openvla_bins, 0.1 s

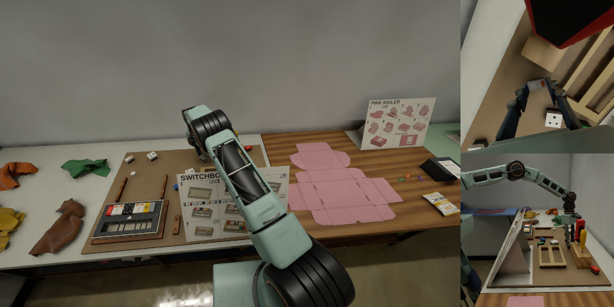R -155 10 971, 6 64 77, 77 46 -44, 43. Base. Camera 780, 0 -69 -73

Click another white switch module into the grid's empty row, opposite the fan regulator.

118 134 116 126 115 114 64 128 128 128
